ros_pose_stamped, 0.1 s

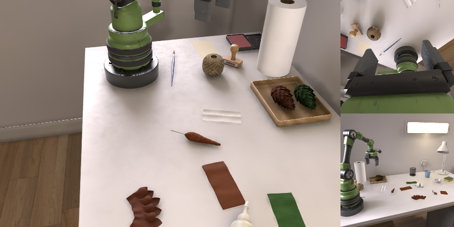R 276 12 1018, 0 0 -100, 0 -100 0, 94. Camera 628 -684 1320, -44 64 -63, 83 56 -1
pose: {position: {x: 0.2764, y: 0.0123, z: 1.0182}, orientation: {x: 1.000, y: -0.001, z: 0.001, w: 0.000}}
gripper: {position: 0.0940}

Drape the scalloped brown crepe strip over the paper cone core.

gripper: {position: 0.0789}
